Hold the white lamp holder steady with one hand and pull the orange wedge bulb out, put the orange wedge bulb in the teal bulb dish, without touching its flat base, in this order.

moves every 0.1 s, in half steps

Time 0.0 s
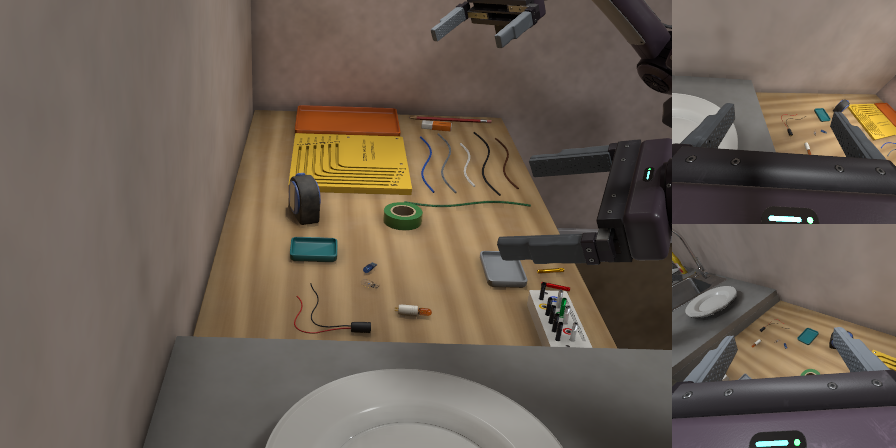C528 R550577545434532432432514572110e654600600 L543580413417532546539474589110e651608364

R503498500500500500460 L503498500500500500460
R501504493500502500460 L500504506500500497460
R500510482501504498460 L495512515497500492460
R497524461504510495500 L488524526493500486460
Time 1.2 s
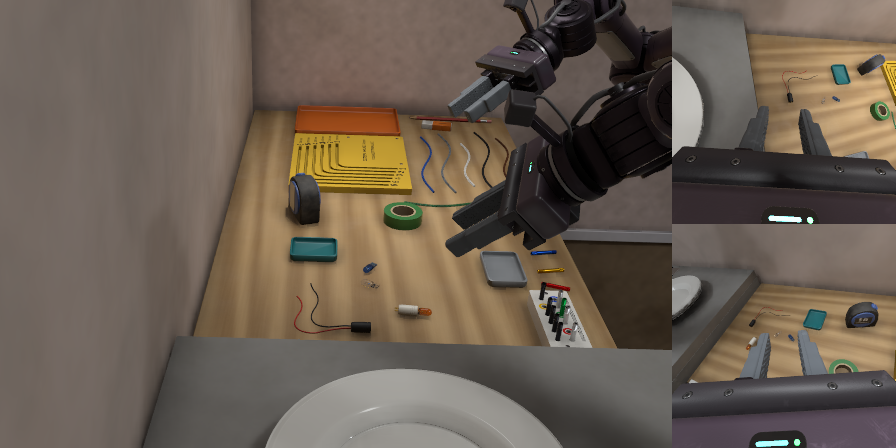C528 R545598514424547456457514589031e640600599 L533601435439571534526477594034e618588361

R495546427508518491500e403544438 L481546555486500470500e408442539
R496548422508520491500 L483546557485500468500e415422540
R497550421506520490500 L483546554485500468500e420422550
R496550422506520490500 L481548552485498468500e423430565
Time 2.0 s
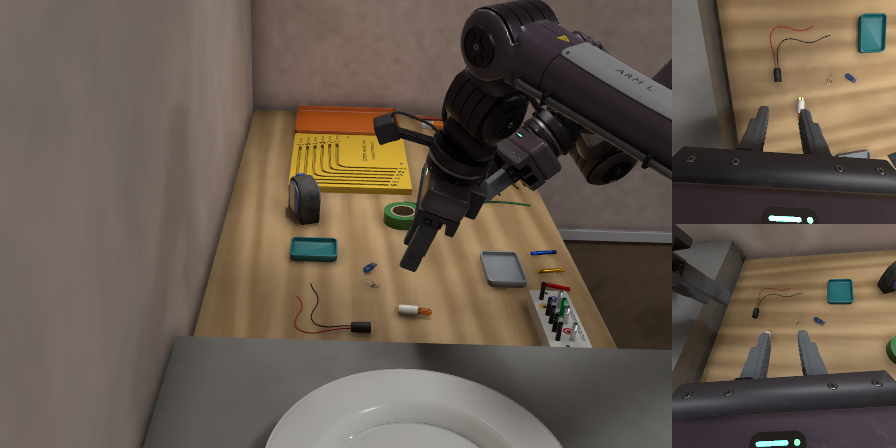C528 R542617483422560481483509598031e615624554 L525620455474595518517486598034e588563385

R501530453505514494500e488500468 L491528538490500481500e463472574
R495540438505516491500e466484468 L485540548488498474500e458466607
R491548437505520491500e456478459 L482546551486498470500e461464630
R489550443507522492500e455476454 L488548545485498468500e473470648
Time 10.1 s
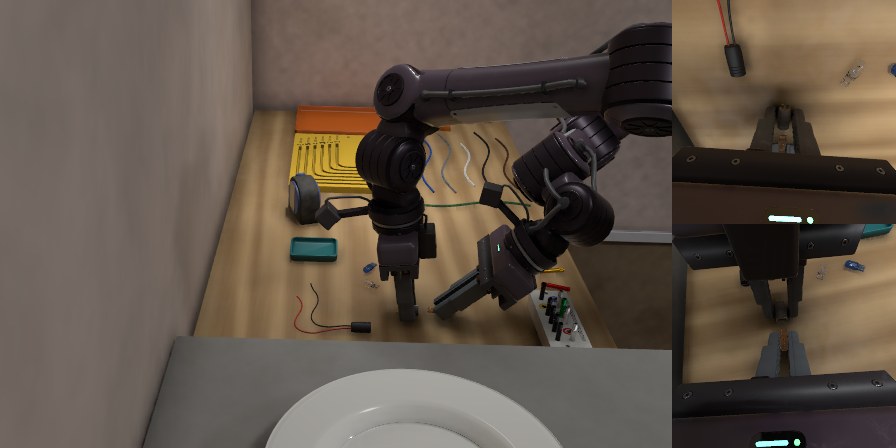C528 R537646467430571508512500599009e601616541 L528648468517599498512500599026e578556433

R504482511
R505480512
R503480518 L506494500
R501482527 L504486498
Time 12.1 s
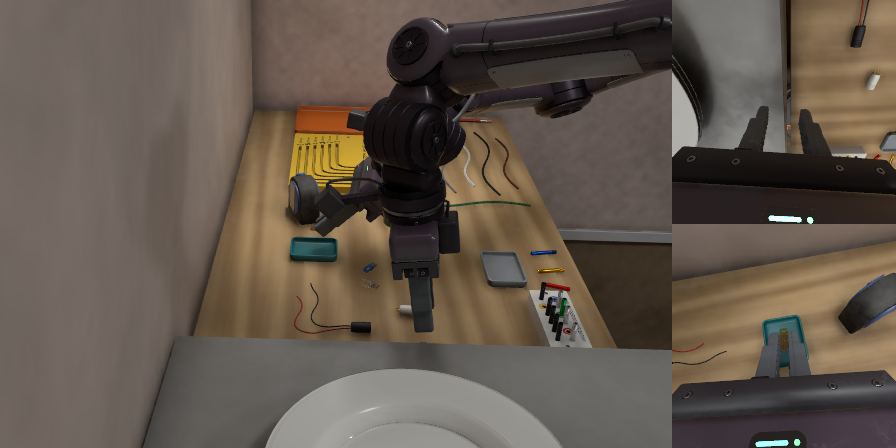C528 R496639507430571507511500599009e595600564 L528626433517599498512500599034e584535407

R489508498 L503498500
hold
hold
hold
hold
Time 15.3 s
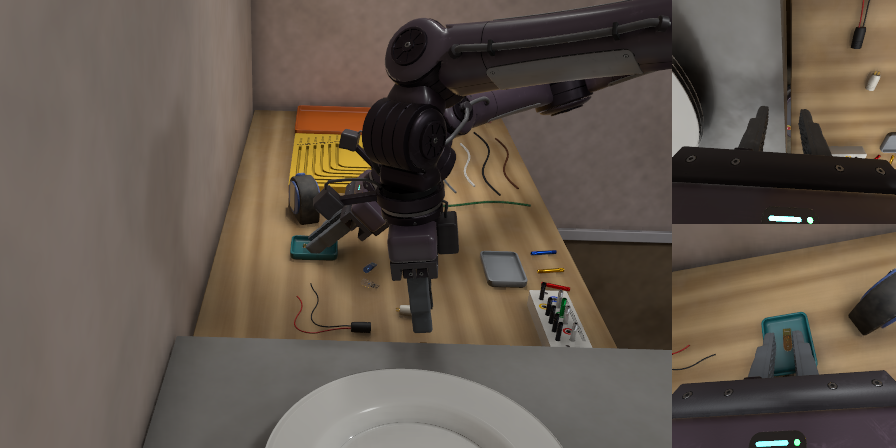C528 R495646507430571506509501600019e595599565 L527626432517599498512500599034e584535407

hold
hold
R503490500
R504478501
R511462502
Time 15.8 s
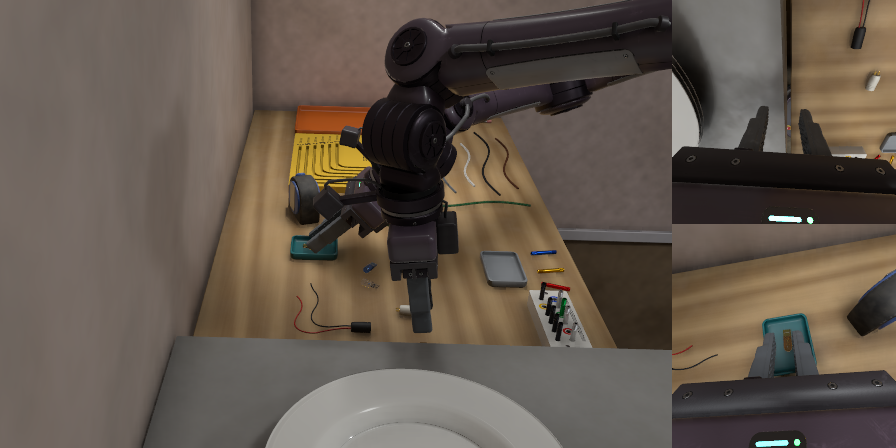C528 R495644507430571506509501600019e595599565 L527626432517599498512500599034e584535407

R521448503
R534436503 L504498501
R547426504
R553424506501500498500e507526477
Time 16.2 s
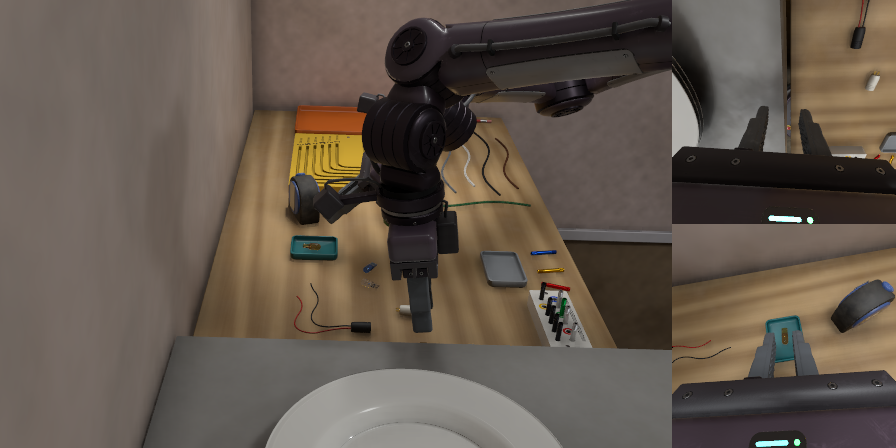C528 R502631507429571506509501600019e597601566 L527626433517599498512500599034e584535407

R552426508
R541434498502498501500e507552427
R527456499502500501500e531580397
R520480507e537566405
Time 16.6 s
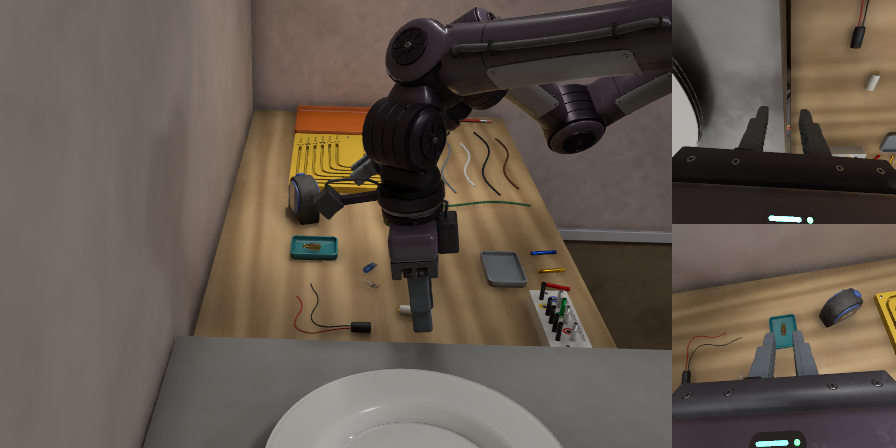C528 R510617508429570505508501600019e601614551 L528626433517599498512500599034e584535408

R515492507500504497500e519528448
R509494502e502502486
hold
R504498501
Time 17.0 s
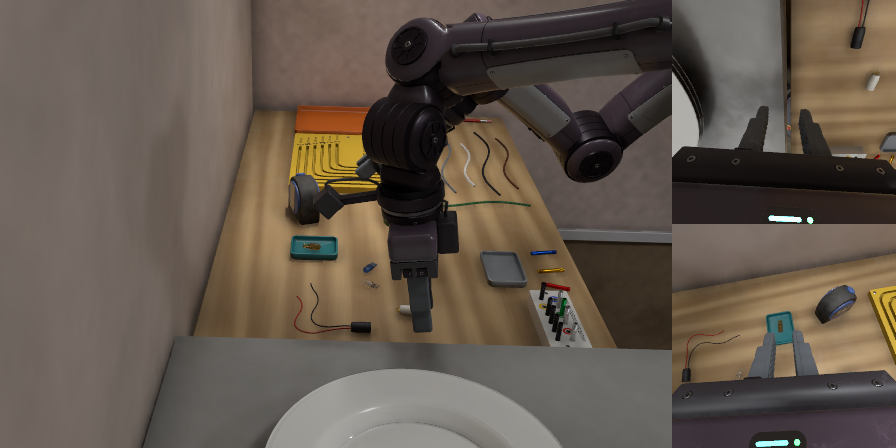C528 R511617509430571506510501600019e604618543 L527626433517599498512500599034e584535408

hold
hold
hold
hold
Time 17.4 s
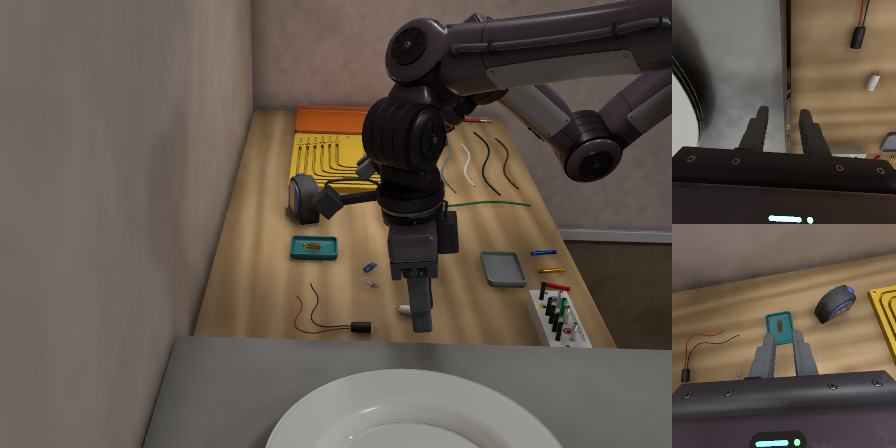C528 R511617509430571506510501600019e604618543 L527626433517599498512500599034e584535408

hold
hold
hold
hold
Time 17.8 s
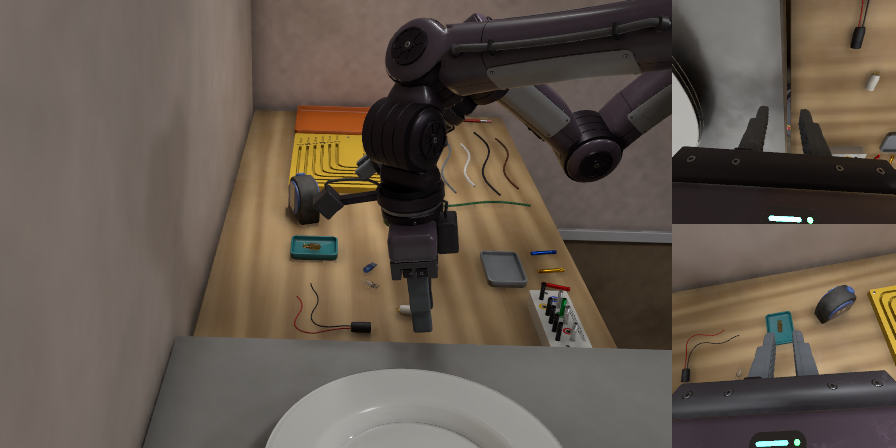C528 R511617509430571506510501600019e604618543 L527626433517599498512500599034e584535408

done
